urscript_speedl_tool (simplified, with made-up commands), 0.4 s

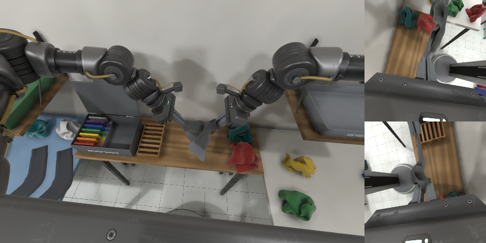R 130 480 331, -43 90 4, 10 0 100, 8. L -4 486 347, 58 81 -6, -10 0 -100, 2. Base. Head 6 54. Camera 779, 0 81 58, 100 0 0

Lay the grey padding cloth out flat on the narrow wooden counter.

right: speedl(in_tool([-0.004, -0.007, 0.015, 0.00, -0.03, 0.00]), a=5)
right: rq_move(246)
left: speedl(in_tool([-0.008, 0.011, -0.014, 0.01, -0.17, 0.00]), a=5)
left: rq_move(255)
set_base([0.000, 0.000, 0.000])
set_head([0.00, 0.00])
